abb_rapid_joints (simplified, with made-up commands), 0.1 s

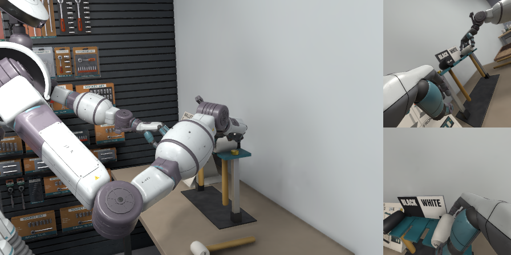R joints 50 40 -26 107 59 -57 46, 753 -138 309, 6 68 -73, 100 1 9, 61, tips 22 3 153, 20 112 154, 9 56 79. L joints 59 75 -69 115 143 1 -75, 646 258 202, 43 -37 -82, -63 53 -57, 20, tips 22 -38 153, 30 -78 155, 6 -78 155. Torso joints 512. Base. Camera 114 -1455 693, 35 91 -22, 93 -37 -4
T_ROB_R: MoveAbsJ [50.5,40.5,-25.8,107.3,59.4,-57.4,46.2], v10, fine, tool0;
T_ROB_R: g_MoveTo 61.1;
T_ROB_R: Set_thumb [21.6,2.6,153.2];
T_ROB_R: Set_index [19.8,111.9,154.1];
T_ROB_R: Set_middle [8.7,56.3,78.5];
T_ROB_L: MoveAbsJ [59.4,75.1,-68.8,114.9,142.8,1.1,-74.6], v10, fine, tool0;
T_ROB_L: g_MoveTo 19.8;
T_ROB_L: Set_thumb [21.5,-38.0,153.0];
T_ROB_L: Set_index [30.2,-78.0,155.0];
T_ROB_L: Set_middle [5.9,-78.4,154.5];
Set_torso [512.2];
Set_base [0.0,0.0,0.0];

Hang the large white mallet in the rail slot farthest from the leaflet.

T_ROB_R: g_MoveTo 59.8;
T_ROB_R: Set_thumb [21.6,3.6,153.2];
T_ROB_R: Set_index [20.8,111.9,154.1];
T_ROB_R: Set_middle [8.7,54.3,87.5];
T_ROB_L: MoveAbsJ [59.5,75.1,-68.8,114.9,142.8,1.1,-74.6], v10, fine, tool0;
T_ROB_L: g_MoveTo 19.5;
T_ROB_L: Set_thumb [21.5,-37.9,153.0];
T_ROB_L: Set_index [30.2,-78.7,154.6];
Set_base [0.0,-0.1,0.0];
